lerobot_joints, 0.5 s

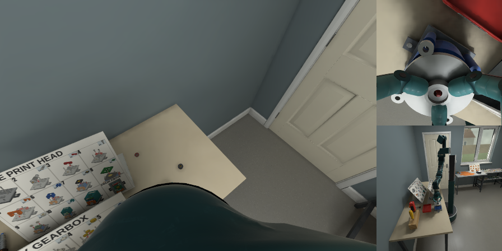R joints -97 50 44 14 -57 159, -17 604 94, 0 -1 -100, 42 -91 1, 25, tips 0 -23 136, 18 10 136, -17 10 136. Torso joints 752. Base. Camera 100 -16 785, 55 -13 -82, -23 -97 0
{"j1.pos": -97.0, "j2.pos": 50.0, "j3.pos": 43.7, "j4.pos": 13.8, "j5.pos": -56.6, "j6.pos": 158.6, "grip.pos": 17, "thumb_x.pos": 0.0, "thumb_y.pos": -22.8, "thumb_z.pos": 135.5, "index_x.pos": 17.6, "index_y.pos": 10.2, "index_z.pos": 135.7, "middle_x.pos": -17.0, "middle_y.pos": 9.8, "middle_z.pos": 135.9, "t1.pos": 752.0, "forward.pos": 0.0, "left.pos": 0.0, "turn_left.pos": 0.0}

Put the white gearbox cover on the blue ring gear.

{"j1.pos": -97.0, "j2.pos": 50.2, "j3.pos": 42.2, "j4.pos": 13.9, "j5.pos": -55.4, "j6.pos": 158.3, "grip.pos": 7, "thumb_x.pos": 0.0, "thumb_y.pos": -18.8, "thumb_z.pos": 133.8, "index_x.pos": 13.7, "index_y.pos": 4.2, "index_z.pos": 131.9, "middle_x.pos": -13.6, "middle_y.pos": 4.6, "middle_z.pos": 133.1, "t1.pos": 751.9, "forward.pos": 0.0, "left.pos": 0.0, "turn_left.pos": 0.0}
